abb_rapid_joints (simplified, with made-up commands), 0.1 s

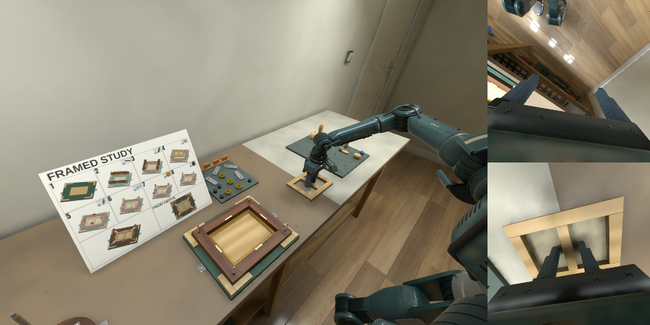R joints 88 76 -112 96 -93 67 -129, 406 -443 819, -1 -1 -100, 49 87 -1, 38. L joints -20 123 29 124 119 -78 45, 349 290 1057, 0 0 -100, 0 100 0, 110. Torso joints 383. Base. Camera 491 375 1432, 22 -79 -57, -95 -31 6
T_ROB_R: MoveAbsJ [88.0,75.5,-111.8,96.4,-93.4,67.0,-128.9], v10, fine, tool0;
T_ROB_R: g_MoveTo 38.2;
T_ROB_L: MoveAbsJ [-19.8,122.7,29.2,123.8,118.9,-78.0,44.6], v10, fine, tool0;
T_ROB_L: g_MoveTo 110.0;
Set_torso [383.4];
Set_base [0.0,0.0,0.0];

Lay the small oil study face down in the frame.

T_ROB_R: g_MoveTo 7.2;
Set_base [0.1,0.0,0.0];
